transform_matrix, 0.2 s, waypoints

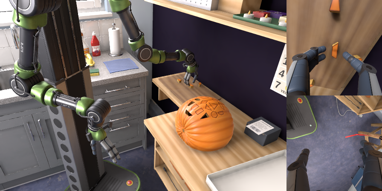R 258 -203 67, 30 -6 -95, 94 -14 31, 126, tips 0 -75 146, 12 74 147, -12 74 147. L 382 672 50, 0 0 -100, 44 90 0, 43, tips 0 31 146, 12 -29 147, -12 -30 147. Base. Camera 729 -716 778, -40 76 -52, 88 47 -1
right matrix: 0.153 0.940 0.305 0.258 0.988 -0.141 -0.061 -0.203 -0.015 0.311 -0.950 0.067; gripper: 0.126; thumb: 0.000 -0.075 0.146; index: 0.012 0.074 0.147; middle: -0.012 0.074 0.147
left matrix: -0.899 0.438 -0.002 0.382 0.438 0.899 -0.001 0.672 0.001 -0.002 -1.000 0.050; gripper: 0.043; thumb: 0.000 0.031 0.146; index: 0.012 -0.029 0.147; middle: -0.012 -0.030 0.147
base: 0.000 0.000 0.000

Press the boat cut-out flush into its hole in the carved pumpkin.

right matrix: 0.153 0.940 0.306 0.258 0.988 -0.141 -0.061 -0.203 -0.014 0.311 -0.950 0.067
left matrix: -0.896 0.444 -0.001 0.382 0.444 0.896 -0.001 0.672 0.001 -0.001 -1.000 0.036; gripper: 0.033; thumb: 0.000 0.026 0.146; index: 0.012 -0.023 0.147; middle: -0.012 -0.023 0.147
